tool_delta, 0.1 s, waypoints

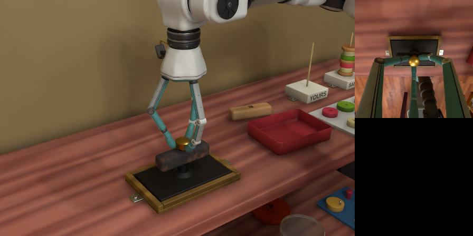R 10 433 749, 0 100 0, 100 0 6, 26, tips 0 -19 199, 19 10 199, -15 9 199. Camera 526, 0 45 89, 100 0 0

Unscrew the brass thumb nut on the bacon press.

R501501499500501480486t500499500i499500500m500499500
